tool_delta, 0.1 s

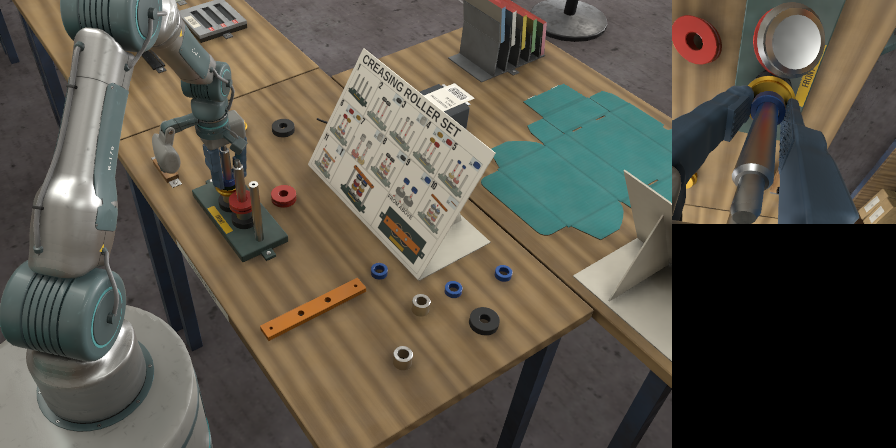R -243 1014 1123, -1 100 -1, -84 -1 -54, 32. Base. Camera 1111, 0 71 70, 100 0 0

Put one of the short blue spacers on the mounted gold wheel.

R500500502500500500510
